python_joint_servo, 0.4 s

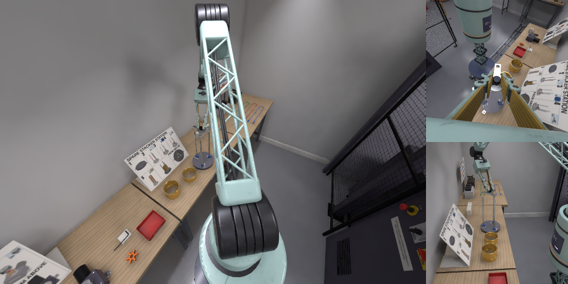R joints 49 54 82 10 88 10, 522 -476 381, -31 62 -72, 89 45 0, 23. Torso joints 354. Camera 25 141 987, 39 -60 -70, -84 -54 0
arm.servo_j([0.855, 0.939, 1.433, 0.173, 1.528, 0.168])
arm.gripper.move(0.023)
torso.move(0.354)

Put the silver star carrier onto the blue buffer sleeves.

arm.servo_j([0.833, 0.954, 1.442, 0.141, 1.522, 0.140])
arm.gripper.move(0.011)
